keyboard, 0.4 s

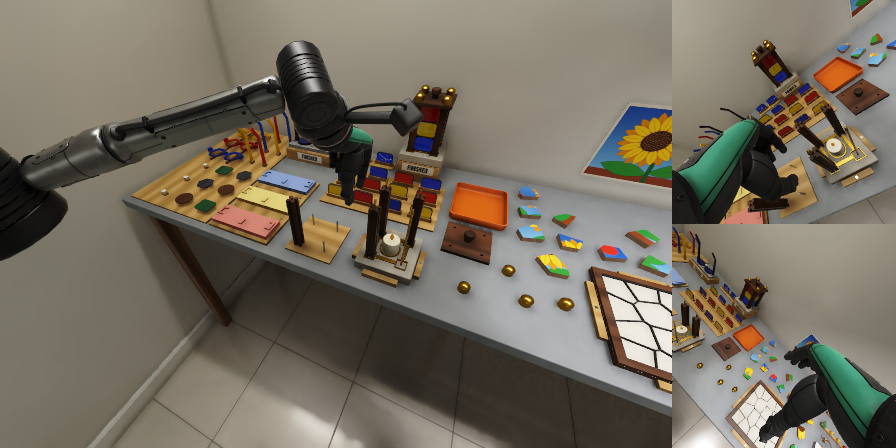R 410 44 188, 0 100 1, 16 -1 99, 96, tips 15 -12 123, 21 106 124, 4 106 125, -13 107 122, -28 104 102. L 26 275 384, 1 100 1, -40 1 -92, 22, tips 15 -21 124, 15 -72 125, 7 -44 74, -10 -40 66, -21 -40 59. Base. Head 9 33. Camera 461, -2 68 73, 100 3 0

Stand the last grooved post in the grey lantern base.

L> a92 f14 w33 e1 j1 x1
